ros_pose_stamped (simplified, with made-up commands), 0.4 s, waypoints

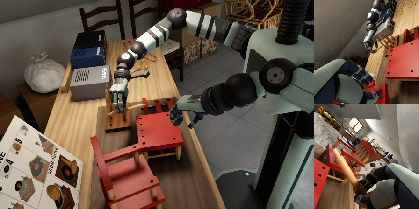R 613 -44 189, 9 47 -88, 37 80 47, 14, tips 12 25 104, 20 52 105, 6 52 105, -8 36 47. L 442 188 285, 15 -15 -98, -70 68 -21, 20, tips 13 -23 105, 18 -56 106, 4 -56 105, -10 -56 102. Base. Camera 585 665 714, -11 -80 -59, -98 18 -6
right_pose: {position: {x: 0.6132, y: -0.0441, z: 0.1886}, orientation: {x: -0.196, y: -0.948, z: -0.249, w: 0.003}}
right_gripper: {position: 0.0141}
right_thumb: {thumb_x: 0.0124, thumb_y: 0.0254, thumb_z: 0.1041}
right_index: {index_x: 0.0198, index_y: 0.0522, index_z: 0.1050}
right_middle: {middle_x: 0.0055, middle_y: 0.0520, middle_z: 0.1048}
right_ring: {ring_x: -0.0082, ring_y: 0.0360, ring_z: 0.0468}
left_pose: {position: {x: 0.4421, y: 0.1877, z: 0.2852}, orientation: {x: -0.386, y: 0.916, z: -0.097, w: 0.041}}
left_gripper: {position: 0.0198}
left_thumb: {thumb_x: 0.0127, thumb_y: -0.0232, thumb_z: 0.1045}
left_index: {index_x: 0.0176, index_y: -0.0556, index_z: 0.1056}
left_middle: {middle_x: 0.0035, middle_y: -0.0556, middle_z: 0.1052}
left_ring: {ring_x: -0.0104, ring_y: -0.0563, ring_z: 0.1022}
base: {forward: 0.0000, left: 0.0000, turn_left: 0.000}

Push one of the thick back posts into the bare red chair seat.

right_pose: {position: {x: 0.5991, y: -0.0206, z: 0.2065}, orientation: {x: -0.364, y: -0.856, z: -0.363, w: 0.057}}
right_gripper: {position: 0.0003}
right_thumb: {thumb_x: 0.0129, thumb_y: 0.0384, thumb_z: 0.1001}
right_index: {index_x: 0.0191, index_y: 0.0467, index_z: 0.1034}
right_middle: {middle_x: 0.0047, middle_y: 0.0459, middle_z: 0.1022}
left_pose: {position: {x: 0.4421, y: 0.1875, z: 0.2853}, orientation: {x: -0.386, y: 0.916, z: -0.097, w: 0.042}}
left_gripper: {position: 0.0203}
left_index: {index_x: 0.0176, index_y: -0.0558, index_z: 0.1056}
left_middle: {middle_x: 0.0035, middle_y: -0.0564, middle_z: 0.1054}
left_ring: {ring_x: -0.0105, ring_y: -0.0565, ring_z: 0.1022}
base: {forward: 0.0003, left: 0.0000, turn_left: 0.000}
